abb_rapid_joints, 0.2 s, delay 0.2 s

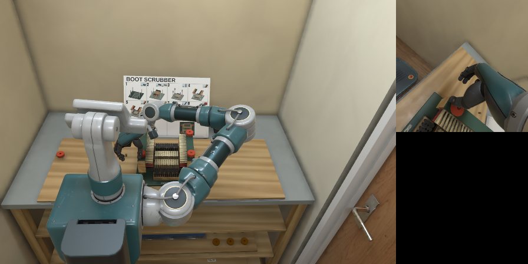R joints 108 42 -109 113 125 -50 -44, 420 3 158, 0 0 -100, -18 98 0, 46, tips 23 13 125, 24 74 125, 6 74 126, -10 40 66, -22 39 60. Torso joints 683. Base. Camera -424 -153 996, 76 -9 -64, -6 -100 7
MoveAbsJ [108.3,41.7,-108.7,112.7,125.3,-49.8,-43.8], vmax, fine, tool0;
g_MoveTo 46.3;
Set_thumb [23.3,13.1,125.0];
Set_index [24.0,74.4,125.4];
Set_middle [6.3,74.3,125.5];
Set_ring [-9.9,40.1,65.9];
Set_little [-21.6,38.7,59.6];
Set_torso [682.9];
Set_base [0.0,0.0,0.0];

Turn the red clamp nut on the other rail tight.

MoveAbsJ [106.4,41.9,-107.9,105.4,128.3,-53.8,-51.2], vmax, fine, tool0;
g_MoveTo 35.8;
Set_thumb [14.1,22.4,123.8];
Set_middle [6.3,74.3,125.6];
Set_ring [-10.0,40.0,65.4];
Set_little [-21.4,38.7,59.6];
Set_torso [683.9];
Set_base [0.1,0.5,0.1];
